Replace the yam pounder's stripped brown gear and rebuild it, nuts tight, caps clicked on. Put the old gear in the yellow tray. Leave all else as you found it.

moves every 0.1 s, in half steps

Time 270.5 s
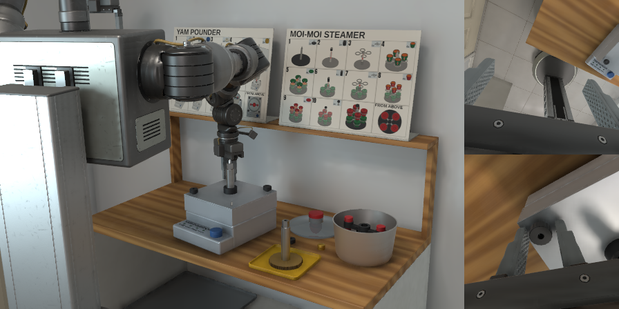C516 R496642682500600500561500421034e510541630 L398530708500600500592500461110e362467656

R499498502500390500500e501502498
R500500500500390500500 Le501498498
R503500499500392500500e501500498
R501498498500392500500e502504501
R499502497500392500500e502504501
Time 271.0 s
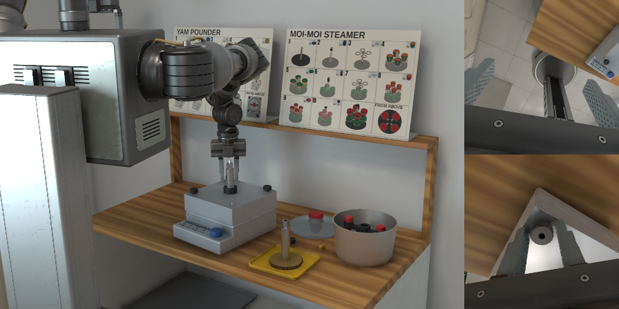C516 R496642682500600500599500511034e510541630 L398530708500600500592500461110e362466656

R499498502500390500500e501502498
R500500500500390500500
R500500500499390502500e499498497
R500498500500390500500e501502498
R501500498500398500466e503506497
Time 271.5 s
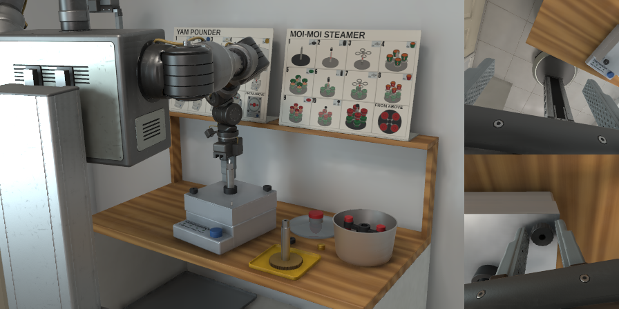C516 R496642682500600500542500591034e510541630 L398530708500600500592500461110e362466656

R501502498500436500500
R500500500
R500498500500496500500
hold
hold
hold
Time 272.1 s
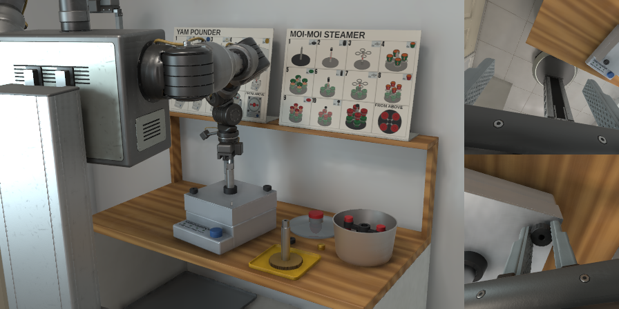C516 R496642682500600500523500597023e510541630 L398530708500600500592500461110e362467656

hold
R498498499500548500500
R498498499500592500500
R499498497500608500500
R499498497500610500500
